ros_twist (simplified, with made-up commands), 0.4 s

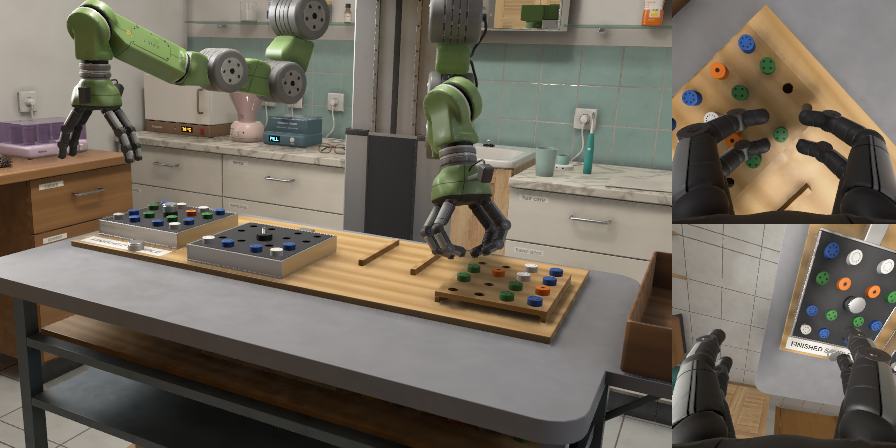R 581 -364 171, 0 0 -100, -26 97 0, 126, tips 18 -74 147, 18 74 147, -18 74 147, -18 -74 147. L 560 408 72, 26 26 -93, 71 -70 1, 28, tips 18 22 131, 18 -22 131, -18 -22 131, -18 22 131. Base. Camera 1613 719 390, -86 -45 -24, -47 88 3

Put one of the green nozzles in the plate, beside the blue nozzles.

right_twist: {linear: {x: 0.000, y: 0.000, z: 0.000}, angular: {x: 0.00, y: 0.00, z: 0.00}}
right_gripper: {position: 0.126}
right_thumb: {thumb_x: 0.000, thumb_y: 0.000, thumb_z: 0.000}
right_index: {index_x: 0.000, index_y: 0.000, index_z: 0.000}
right_middle: {middle_x: 0.000, middle_y: 0.000, middle_z: 0.000}
right_ring: {ring_x: 0.000, ring_y: 0.000, ring_z: 0.000}
left_twist: {linear: {x: -0.001, y: 0.009, z: -0.072}, angular: {x: 0.00, y: 0.00, z: 0.00}}
left_gripper: {position: 0.028}
left_thumb: {thumb_x: 0.000, thumb_y: 0.000, thumb_z: 0.000}
left_index: {index_x: 0.000, index_y: 0.000, index_z: 0.000}
left_middle: {middle_x: 0.000, middle_y: 0.000, middle_z: 0.000}
left_ring: {ring_x: 0.000, ring_y: 0.000, ring_z: 0.000}
cmd_vel: {linear: {x: 0.000, y: 0.000}, angular: {z: 0.000}}
